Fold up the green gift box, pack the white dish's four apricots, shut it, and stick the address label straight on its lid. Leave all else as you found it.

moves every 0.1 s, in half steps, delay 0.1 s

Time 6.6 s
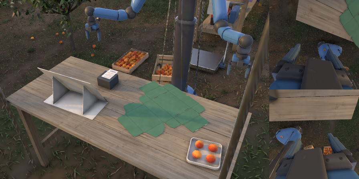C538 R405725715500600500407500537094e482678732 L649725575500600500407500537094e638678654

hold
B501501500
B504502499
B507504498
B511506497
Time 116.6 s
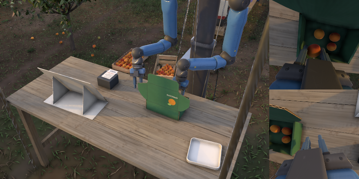C538 R493753584499592460403509521029e554703660 L553760562493599490415499552045e633704593

L489568505
L500554502500500500500
L502538500500500500514
L502520500
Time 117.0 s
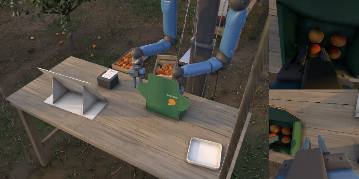C538 R493753584499592460403509521029e554703660 L552771562495599491415501552045e630704592

hold
hold
hold
hold
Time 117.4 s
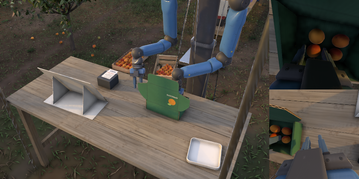C538 R493753584500592460403509521029e554703660 L552773562495599491415500552059e630704592

hold
hold
L500484500
L498466500500500500471
L500444500
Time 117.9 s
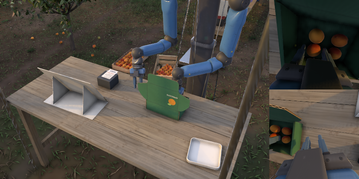C538 R493753584499592460403509521029e554703660 L552770562495599491415500552059e631704592

L502428498500504502500
L511428481495514507500
L519436462492524513500
L527442449494530515500
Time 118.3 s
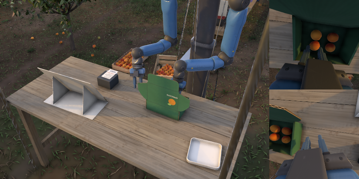C538 R493753584500592460403509521029e554703660 L553756559490599489419498559030e633704593

L528448445494528513500
L522462457493520509500
L514474472495514507500
L506486487497508504500
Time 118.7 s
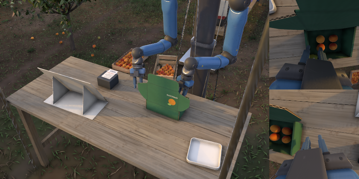C538 R493753584499592460403509521029e554703660 L559745549478597488433493573030e639704596

hold
hold
hold
hold
B492500498
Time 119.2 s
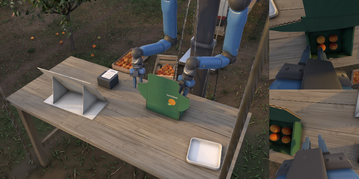C538 R493753584500592460403509521029e554703660 L559744548477597488433494574030e639704596

B479500494
B464500490
B452499486
B444499484
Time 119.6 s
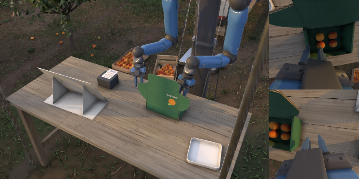C538 R496753591499592461403509523029e559703667 L561745554478597489435493575030e643704603

B442499484
B446499485
B453500486
B464500489
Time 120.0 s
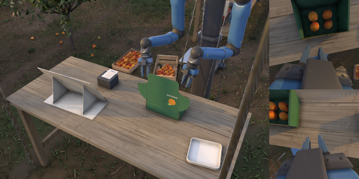C538 R508752621497592460404509527029e573703691 L571744581476597489438494578030e654704622

B477500493
hold
hold
hold
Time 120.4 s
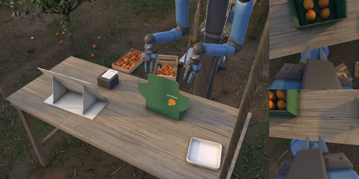C538 R514752632496592460405508530029e580703701 L576744591476596489440494580030e659704631

hold
hold
hold
hold
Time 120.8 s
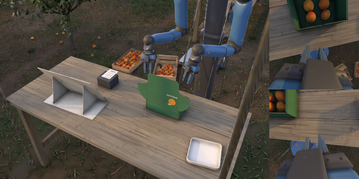C538 R512753630496592461405509530029e580703701 L574745589477597490440494580030e659704630

hold
hold
hold
R492494485498492500500 L500494484500506502500
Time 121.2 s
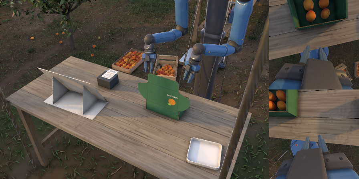C538 R513753631496592460405509530029e580703701 L575744589476597490440494580030e659704630

R488484470496480499500 L504486468499514504500
R482476455494472499500 L507476449497522506500
R477472446494466499500 L507472432497530508500
R476470442494464499500 L509472422499534510500
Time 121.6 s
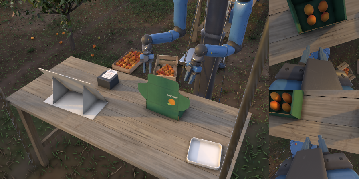C538 R510749625502591458402509517029e574704696 L576741583473596491449493585030e657704630

R474470440492464499500 L512476417498534512500
R474470440492464501500 L512478417496532514500
R476470442492462501500 L513478419496532514500
R477468444492462499500 L513480421498534514500
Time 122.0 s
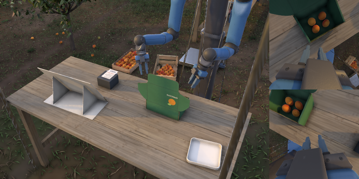C538 R504743612514588455401510488029e559704686 L578736565463593498473491596030e651704624

R477468444494464499500 L513484423498532514500
R476470444494464499500 L509486424498532516500
R474470444492464499500 L504488426498532516500
R476470444492464501500 L498486429496532514500
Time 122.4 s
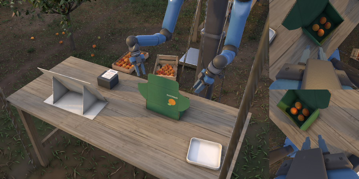C538 R499735598529585457410509457029e541698671 L581732545452587509502490600030e644701607

R476470444492464501500 L493484434496534512500
R475470446492464499500 L488480440496534512500
R475468446492464499500 L484478443497534510500
R475470446494464501500 L477476448495534507500
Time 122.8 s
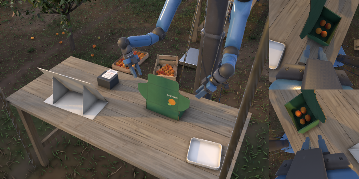C538 R493729585541583462426506433029e528687658 L579728531447582521529494596030e639694589

R475472448494466501500 L472474452495532505500
R478474457494472499500 L475476462497528504500
R484480468494478499500 L480482473497520504500
R492490485 L490490488498510502500
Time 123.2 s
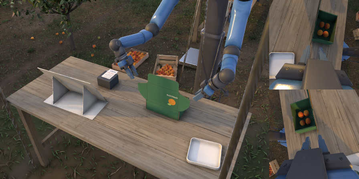C538 R488723574550581469445502417029e517673646 L574723521450581531550498586030e633685576

R498496498500498502500 L498494498
R502498502
hold
R500500500500500500500
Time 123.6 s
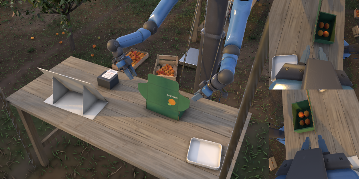C538 R487722573550581470447501415029e517672645 L573722520451581532553499585030e632684575

R500500500
R503504496500500500495 L496506501500500500495
R511512493 L491512507
R520520489 L484520512
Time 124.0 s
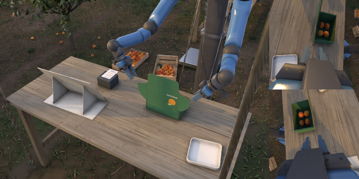C538 R488723573551581470447501415029e517672645 L572723520451581532553499585030e632684575

R527528484498500500500 L478528515498500502495
R531534480 L471534518
R533536478498500502496 L471536518
R529530480 L473532516
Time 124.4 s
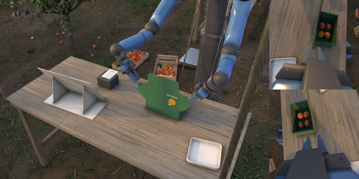C538 R494730568551581469448500415020e521674643 L567730524450581531553500585020e630685578

R523524483 L480524513
R514514490 L489514507
L495504503
R502500500
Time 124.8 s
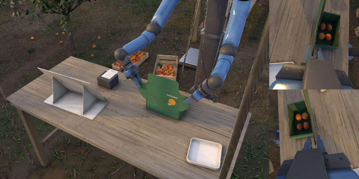C538 R498734565550581469448500415020e522674642 L563735526450581531553500585020e629686579

R500500502500500500495 L500498500498498500495
hold
R500498500
hold
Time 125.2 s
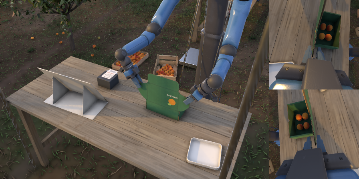C538 R498735566550581469448500415020e522674642 L563734526450581530552500585020e629686579

R500498500500500500495 L502500500500502502495
hold
R500500500500500500497 L500500502500500500497
hold
